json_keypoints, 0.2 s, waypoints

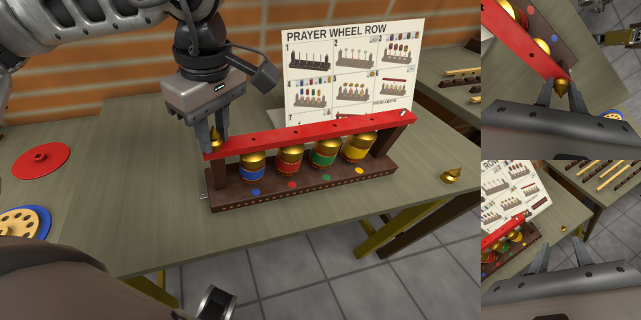R 414 -338 1017, 70 10 -71, 15 -99 0, 43. L 338 170 920, 0 0 -100, -94 34 0, 29. Base. Head 22 49. Camera 112 30 1165, 61 25 -75, 38 -93 0
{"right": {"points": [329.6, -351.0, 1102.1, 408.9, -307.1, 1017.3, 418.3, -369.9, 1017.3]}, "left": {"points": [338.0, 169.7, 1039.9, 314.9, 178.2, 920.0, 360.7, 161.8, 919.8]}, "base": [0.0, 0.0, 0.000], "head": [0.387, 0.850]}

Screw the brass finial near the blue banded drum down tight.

{"right": {"points": [329.6, -351.1, 1101.8, 409.0, -307.2, 1017.1, 418.3, -369.9, 1017.1]}, "left": {"points": [337.8, 169.7, 1039.9, 324.4, 185.3, 919.9, 351.2, 154.7, 919.9]}, "head": [0.390, 0.849]}
